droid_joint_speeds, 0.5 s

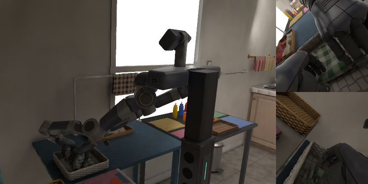R joints -57 64 -78 9 114 -19 -48, 347 436 37, 4 27 -96, 13 95 27, 30, tips 15 24 124, 21 69 125, 4 69 125, -13 70 122, -28 72 110. L joints 50 58 -52 30 74 -101 -125, 469 419 30, 0 -3 -100, 14 99 -3, 29, tips 15 -25 124, 21 -69 126, 4 -69 125, -12 -70 122, -27 -72 109. Torso joints 632. Base. Camera -634 997 706, 68 -70 -22, -71 -70 4

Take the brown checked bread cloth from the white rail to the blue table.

[-0.05, 0.02, 0.02, -0.10, 0.19, -0.02, -0.18, 0.65, 0.000, -0.003, 0.000, 0.000, 0.003, 0.000, 0.000, 0.003, 0.000, 0.000, 0.003, 0.000, 0.000, 0.002, 0.000, 0.00, 0.02, -0.01, 0.01, -0.02, 0.00, 0.02, 0.65, 0.000, 0.002, 0.000, 0.000, 0.000, 0.000, 0.000, -0.004, 0.000, 0.000, 0.000, 0.000, 0.000, -0.002, 0.000, -0.005, 0.000, 0.000, 0.000]
